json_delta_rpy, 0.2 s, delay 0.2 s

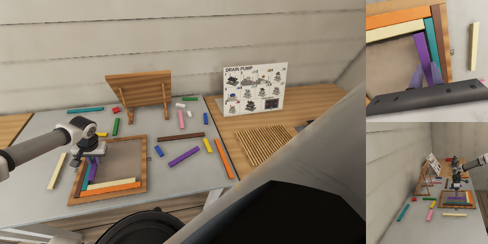R 718 103 65, 10 22 -97, 40 89 24, 21. Base. Camera 236 -44 658, 57 -38 -73, -56 -83 0

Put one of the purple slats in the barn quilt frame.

{"arm": {"position": {"x": -0.8, "y": 1.7, "z": -11.0}, "rotation": {"roll": -0.1, "pitch": -0.2, "yaw": 0.0}, "grip": 0.11}}
